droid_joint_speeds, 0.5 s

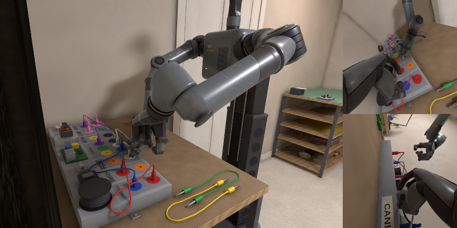R joints 71 10 -116 58 -46 -40 106, 614 185 49, 81 12 -57, 16 89 42, 0, tips 10 37 105, 25 55 109, 6 45 63, -14 43 56. L joints 62 73 -85 56 -34 68 80, 595 381 155, 0 0 -100, -24 97 0, 9, tips 17 -28 107, 26 -64 109, 6 -44 75, -13 -40 67. Torso joints 752. Base. Camera 762 864 408, -40 -87 -28, -91 41 4

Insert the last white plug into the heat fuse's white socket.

[0.04, 0.01, -0.03, 0.05, 0.05, -0.03, 0.00, 1.00, -0.001, 0.003, -0.001, 0.000, -0.003, -0.002, 0.000, 0.000, 0.000, 0.000, 0.000, 0.000, 0.00, 0.01, 0.00, 0.01, 0.00, 0.00, 0.00, 0.90, 0.000, 0.000, 0.000, 0.000, 0.000, 0.000, 0.000, 0.000, 0.000, 0.000, 0.000, 0.000, 0.000, 0.000, 0.000, 0.000]
